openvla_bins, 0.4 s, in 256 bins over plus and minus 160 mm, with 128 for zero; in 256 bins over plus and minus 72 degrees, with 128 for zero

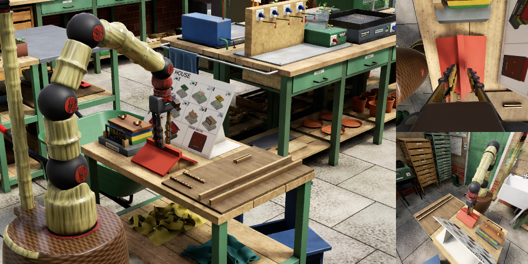R -129 31 2258, 0 93 36, 73 -25 63, 30. Base. Camera 952, -1 -93 -37

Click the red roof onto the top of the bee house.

128 135 131 128 128 128 58 128 128 128
